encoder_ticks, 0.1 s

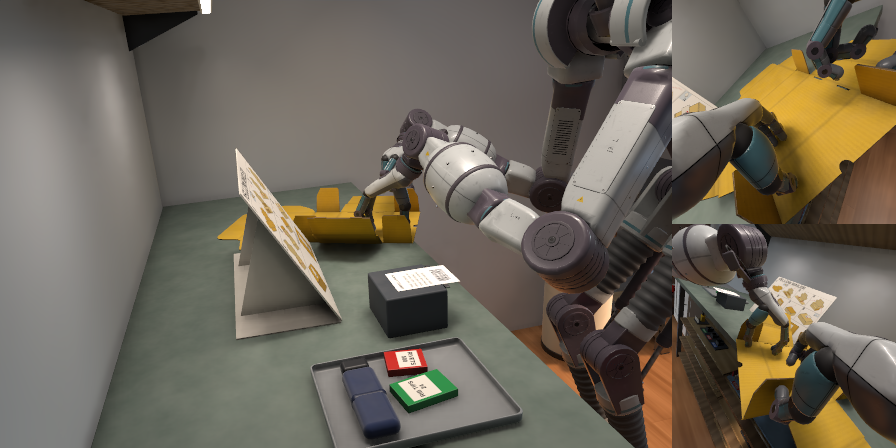R joints 22 14 24 122 70 -89 -39, 533 -273 64, 12 39 -91, 69 63 36, 24, tips 25 28 134, 25 91 135, 9 55 93. L joints 62 21 -61 116 18 -83 41, 589 -113 23, 0 0 -100, -88 47 0, 63, tips 20 -17 153, 30 -100 154, 6 -99 154. Torso joints 441. Base. Camera 752 1184 489, -2 -95 -32, -100 5 -8
2296,2204,2321,3432,2842,1030,1605,24,25,28,134,25,91,135,9,55,93,2750,2289,1351,3366,2256,1108,2518,63,20,-17,153,30,-100,154,6,-99,154,441,0,0,2048

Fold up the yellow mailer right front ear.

2297,2197,2267,3454,2742,1047,1645,27,23,25,135,24,91,135,9,55,93,2739,2291,1346,3361,2242,1122,2525,62,27,-18,153,30,-100,154,5,-99,155,441,0,0,2048
